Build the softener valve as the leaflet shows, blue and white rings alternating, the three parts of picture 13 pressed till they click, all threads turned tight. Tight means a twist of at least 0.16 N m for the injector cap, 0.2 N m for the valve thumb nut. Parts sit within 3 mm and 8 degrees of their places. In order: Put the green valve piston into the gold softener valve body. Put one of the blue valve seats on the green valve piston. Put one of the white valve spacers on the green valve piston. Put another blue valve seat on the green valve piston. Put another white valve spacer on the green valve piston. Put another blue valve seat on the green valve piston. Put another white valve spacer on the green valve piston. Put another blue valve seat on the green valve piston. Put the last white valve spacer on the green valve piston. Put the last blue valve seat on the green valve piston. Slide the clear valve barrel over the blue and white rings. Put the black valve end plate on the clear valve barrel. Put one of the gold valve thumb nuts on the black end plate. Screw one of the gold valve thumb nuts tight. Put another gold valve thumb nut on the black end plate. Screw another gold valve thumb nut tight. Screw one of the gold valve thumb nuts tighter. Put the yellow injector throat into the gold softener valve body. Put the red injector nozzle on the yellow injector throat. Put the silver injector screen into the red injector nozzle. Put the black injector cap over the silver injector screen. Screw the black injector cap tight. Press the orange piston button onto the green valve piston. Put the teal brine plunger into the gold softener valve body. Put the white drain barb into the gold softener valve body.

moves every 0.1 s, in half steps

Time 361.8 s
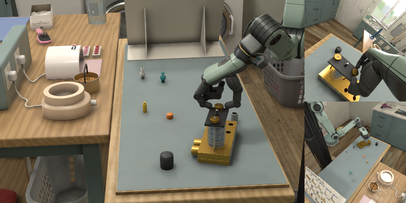C526 R541664577500600500401500513018t522530629i523582631m508552586r487548577e609640647

Ri500499500m500501504r500500503
hold
Rm500500501r500500501
R500498500t500499500i500502500m500500501
R498482501t500495500i499505500
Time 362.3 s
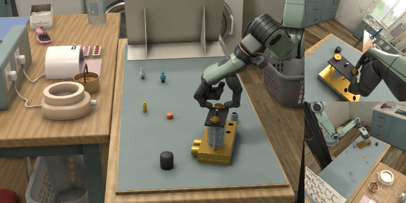C526 R541664577500600500401500513017t522531629i523582631m508552589r487548579e609640647

R493462504t500492500i499508500
R475468527
R453488556
R441508574
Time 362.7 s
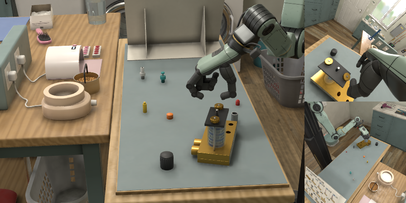C526 R537658581500600500401500513028t522523629i522589631m508553590r487548579e608640648

R435520579
R432526576
R431530571
R431534571
